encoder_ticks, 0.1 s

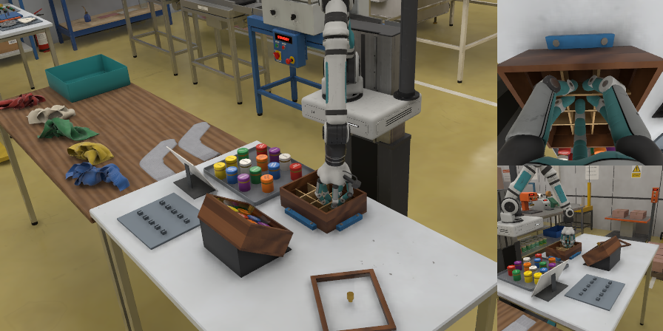R joints -38 28 129 -8 27 107, 372 222 53, -1 -9 -100, 48 -87 8, 24, tips 0 -20 147, 19 -6 147, 11 16 146, -12 16 147, -17 -5 145. Torso joints 758. Base. Camera 1522 1267 1044, -54 -69 -48, -75 66 -10
1617,2364,3513,1952,2358,3265,24,0,-20,147,19,-6,147,11,16,146,-12,16,147,-17,-5,145,758,0,0,2048

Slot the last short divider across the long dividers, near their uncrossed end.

1617,2335,3518,1961,2383,3256,26,0,-21,147,20,-6,147,12,17,147,-13,17,147,-26,-11,149,758,0,0,2048
